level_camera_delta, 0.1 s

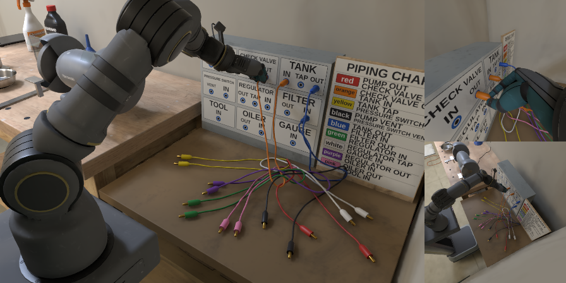R 124 314 851, 43 68 60, 82 -1 -58, 0, tips 10 31 104, 13 46 106, 6 37 57. Base. Camera 550, 0 51 86, 100 1 0

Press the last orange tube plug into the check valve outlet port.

R503501505500499500500t503506498i502492497m500500500
